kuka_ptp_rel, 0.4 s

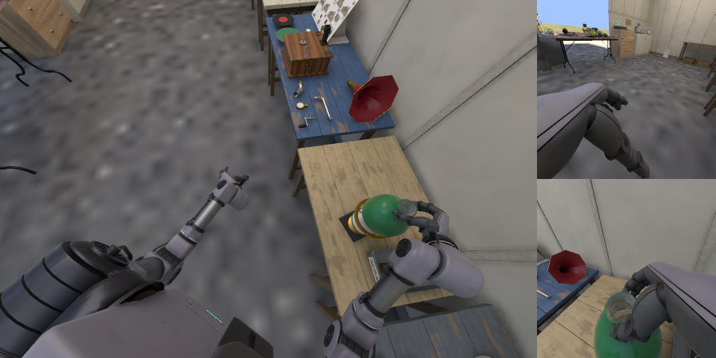R joints 9 6 122 4 -78 57, 551 -270 1044, 43 49 -76, 76 -65 2, 51, tips 15 9 124, 23 75 125, 5 75 125, -12 43 55, -28 41 51. L joints -10 11 100 141 66 -56, 441 366 777, 63 10 -77, 12 -99 -3, 96, tips 15 12 123, 26 -105 124, 5 -106 125, -16 -106 122, -40 -102 103. Torso joints 508. Base. Camera 209 31 1596, 33 21 -92, 53 -85 0

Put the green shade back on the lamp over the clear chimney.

R: PTP_REL {A1 -2.91, A2 -0.43, A3 -3.02, A4 -0.41, A5 5.91, A6 -0.39}
R: GRIP(36.4)
